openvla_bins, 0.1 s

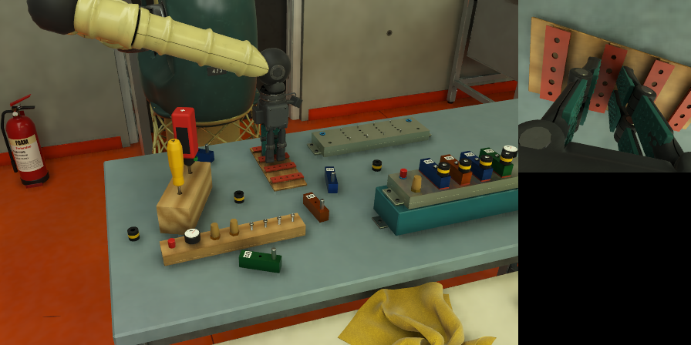R 37 -53 1327, 2 85 52, 28 49 -82, 21. Base. Camera 677, -2 -85 -52

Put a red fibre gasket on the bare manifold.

132 122 127 128 122 124 0 128 128 128
